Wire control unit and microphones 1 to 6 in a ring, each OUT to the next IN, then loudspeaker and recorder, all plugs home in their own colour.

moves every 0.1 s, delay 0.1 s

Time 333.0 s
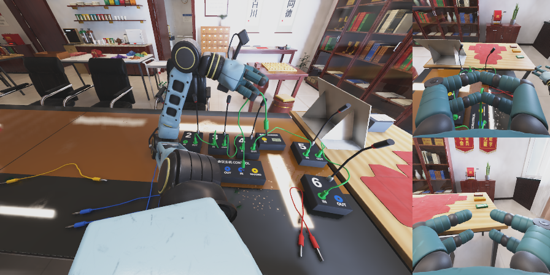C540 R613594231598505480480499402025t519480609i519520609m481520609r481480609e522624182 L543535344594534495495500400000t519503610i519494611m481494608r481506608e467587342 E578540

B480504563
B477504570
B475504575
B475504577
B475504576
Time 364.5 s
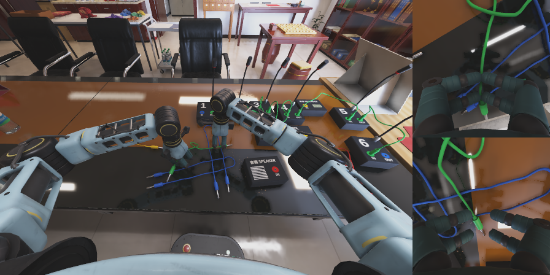C550 R517625347501600500509500600025t519480609i519520609m481520609r481480609e571576294 L476622320499600500588501453000t519506609i519493609m481492610r481508610e405572293 E504550

hold
hold
R499499497501497502500t500501499i500498499m500498499r500501499
R497500495501493505500t500504498i500494497m500494497r500505497
R494501491500487508500t500501500i500498499m500498499r500502499
R492503488499482511500t500504498i500494497m500494497r500506497
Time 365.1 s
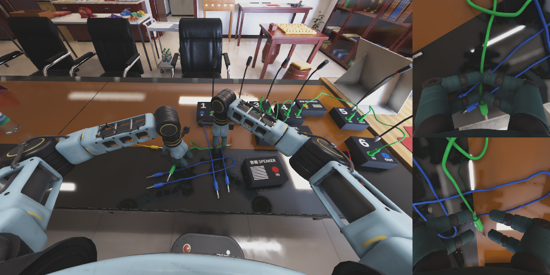C550 R517625347498600501505500600020t519482608i519517608m481517608r481482608e572577293 L476622320500600500588500453000t519506609i519493609m481492610r481508610e405572293 E504550

R491504486499478513500t500500501i500499501m500500501r500500501
R490506485498478514500t500503499i500495498m500495498r500505499
R492511487498482512500t500500501i500500501m500500501r500500501
R495517491499487508500t500504499i500495498m500495498r500505498
R497518495t500500501i500500501m500500501r500500501 L500499499
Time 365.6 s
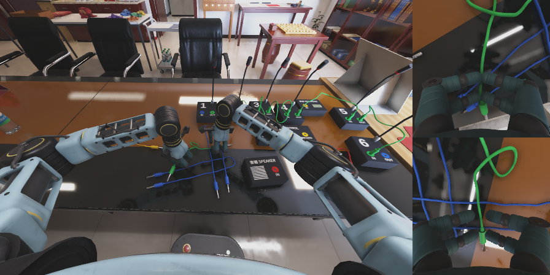C550 R513628342482598496478500598014t519484608i519514607m481514607r481486607e576581291 L476622320499600500588501453000t519506609i519493609m481492610r481508610e405572293 E504550

R499516497500497502500t500500501i500502502m500503502r500498502
R500512498
R500508499t500504501i500497502m500497502r500503502
Rm500496501
R500502499t500505500
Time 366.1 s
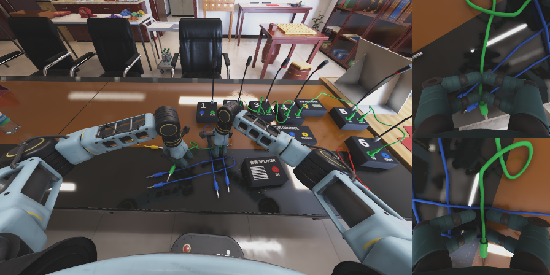C550 R512633341480598495474500597011t519486609i519513609m481514609r481486609e577584289 L475622320499600500588501453000t519506609i519493609m481492610r481508610e405572293 E504550

Rt500505500i500495500m500495500r500505500
Rt500505500i500495500m500496501r500504501
Rt500505500i500495500m500496501r500504501
Rt500505500i500495500m500501501r500499501
Rt500502498i500497498m500498499r500502499
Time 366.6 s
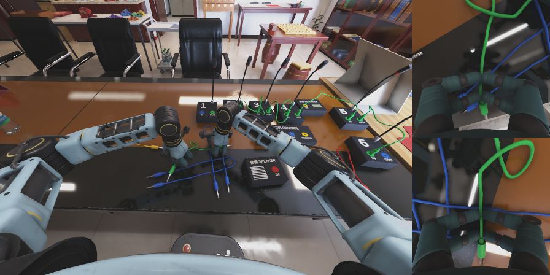C550 R512633341480598495474499597001t519492610i519509610m481509609r481491609e577584289 L475622320499600500588501453000t519506609i519493609m481492610r481508610e405572293 E504550

Rt500505495i500492493m500493495r500507495
Rt500508492i500487489m500489492r500511492
Rt500509493i500486489m500488492r500512492
Ri500487490m500488492
hold
R501500499
R501493499500501500500
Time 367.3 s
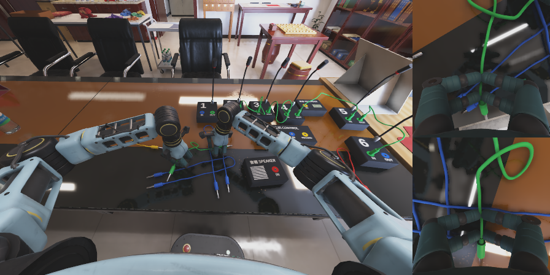C550 R512633341480598495474499597000t519492609i519508609m481508608r481492608e577584289 L475622320499600500588501453000t519506609i519493609m481492610r481508610e405572293 E504550

R501484499500503500500e502492503
R500475500500508500500e503489504
R500470501500512500500
R500473502500513500500t500508495i500489492m500489493r500510493
R500478502500512500500t500505497i500492495m500493496r500507496
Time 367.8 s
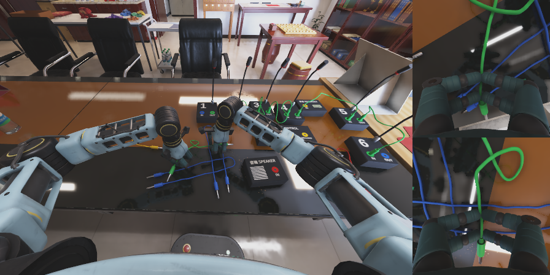C550 R512627341479598497483500599000t519492609i519508609m481508609r481492609e578582290 L475623320499600500588501453000t519506609i519493609m481492610r481508610e404573293 E504550

R500485501500509500500i500493495m500494496r500506496
R500491500500507500500r500506496
R501495499i500493495
hold
hold
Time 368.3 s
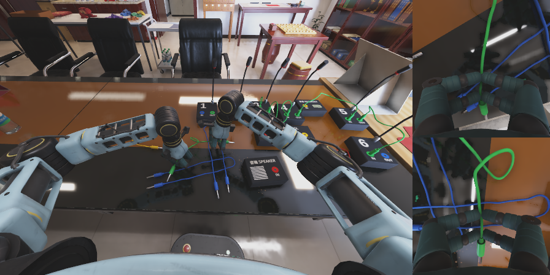C550 R512622342479598499494500600000t519492609i519508610m481508609r481492609e578580291 L475623320499600500588501453000t519506609i519493609m481492610r481508610e405573293 E504550

R500499499
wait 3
R500496500500504504500 L501495503504503497500
R499492501500508508500 L501491507509506495500
R499486502500513512500 L501485512515510491500
R499482503500517516500 L501481515519513488500
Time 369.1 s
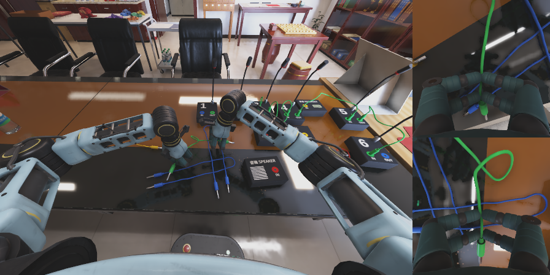C550 R511620342475597500499500600000t519492609i519508610m481508609r481492609e579580290 L476621322503600505586500450000t519506609i519493609m481492610r481508610e403572292 E504550

R499479504501521519500 L500478518522515485500
R498477505503523521500 L500475521524517482500t500496497i500506496r500493495
R499476505505524521500m500493496r500507496 L500474522524517480500i500507495m500508494r500492494
R501476506506524522500t500506496i500491494m500492495r500508495 L501473524525517478500t500495496i500508494m500509493r500491493
R503477506507524522500i500490493m500491494r500509494 L502473526525514477500t500494495i500509493m500510492r500490492
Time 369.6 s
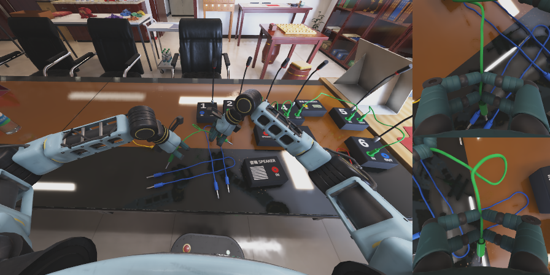C550 R510612345453587514528499596000t519492609i519508610m481508609r481492609e586585285 L477612331529591530574499432000t519506609i519494609m481492610r481508609e393569283 E504550

R505478508509523523500t500507495i500489492m500490493r500510493 L503473530525511476500t500493495i500510492m500511491r500489491
R507479509511523522500t500508494i500488491m500489492r500511492 L504473534525507474500t500493494i500511491m500512490r500488490
R510480511513522522500i500487490m500488491r500512491 L506474538525503473500
R512482512515521522500 L507476541525499473500
R515483513516520522500t500509494e516519468 L509477544525496474500
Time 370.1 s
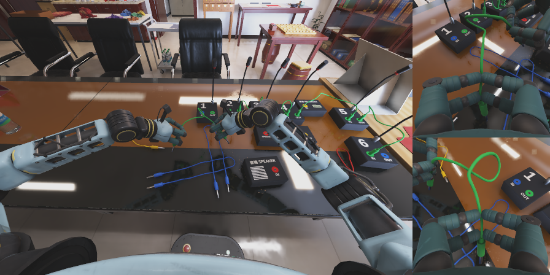C550 R512603350438566543557500582000t519492609i519507610m481508609r481492609e595592275 L479601344560561551565500424000t519506608i519494608m481492609r481507609e384567272 E504550

R517484514518520521500 L513479547524495475500
R520485515519520520500 L518481550524495477500
R526486516519521518500 L526486554523495480500
R532487517519521516500 L533491559521495485500
R537489517518521513500 L541497562518496491500
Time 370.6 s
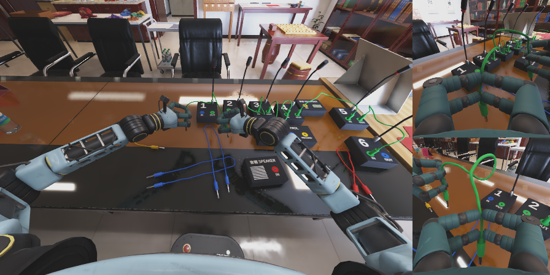C550 R520596357441535572577501563000t519492609i519507610m481508609r481492609e599600262 L487592365570521568569502428000t519506608i519494608m481492609r481507609e389578274 E504550

R539491517516520510500 L546501563514496495500
R538494515513518507500 L548504559511497499500
R533496512510515505500 L547506554508498500500
R525497509507511503500 L541507544505498501500
R517498506505507502500 L533507535503499501500
